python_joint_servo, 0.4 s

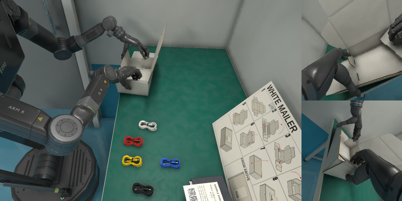R joints 65 19 -83 93 28 -40 24, 520 94 863, 40 12 -91, 44 84 31, 46, tips 14 18 124, 20 79 125, 4 79 124, -12 82 121, -27 84 109. L joints 26 25 3 95 42 -75 -5, 552 297 871, 12 -22 -97, -97 17 -16, 96, tips 8 24 117, 21 -106 124, 7 -121 120, -13 -107 121, -28 -104 102. Torso joints 291. Base. Camera 487 -681 1533, 12 69 -71, 99 -13 4
right.servo_j([1.135, 0.323, -1.455, 1.616, 0.495, -0.706, 0.426])
right.gripper.move(0.046)
right.move_thumb(0.014, 0.018, 0.124)
right.move_index(0.020, 0.079, 0.125)
right.move_middle(0.004, 0.079, 0.124)
right.move_ring(-0.012, 0.082, 0.121)
right.move_little(-0.027, 0.084, 0.109)
left.servo_j([0.452, 0.429, 0.054, 1.658, 0.729, -1.309, -0.090])
left.gripper.move(0.096)
left.move_thumb(0.008, 0.024, 0.117)
left.move_index(0.021, -0.106, 0.124)
left.move_middle(0.007, -0.121, 0.120)
left.move_ring(-0.013, -0.107, 0.121)
left.move_little(-0.028, -0.104, 0.102)
torso.move(0.291)
base.move(0.000, 0.000, 0.000)

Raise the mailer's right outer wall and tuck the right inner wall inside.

right.servo_j([0.884, 0.363, -1.210, 1.732, 0.209, -0.685, 0.713])
right.gripper.move(0.045)
right.move_thumb(0.016, 0.019, 0.124)
right.move_index(0.021, 0.082, 0.125)
right.move_middle(0.004, 0.079, 0.125)
right.move_ring(-0.012, 0.077, 0.121)
right.move_little(-0.027, 0.080, 0.109)
left.servo_j([0.474, 0.427, 0.026, 1.606, 0.722, -1.351, -0.083])
left.move_thumb(0.009, 0.024, 0.117)
left.move_middle(0.004, -0.106, 0.125)
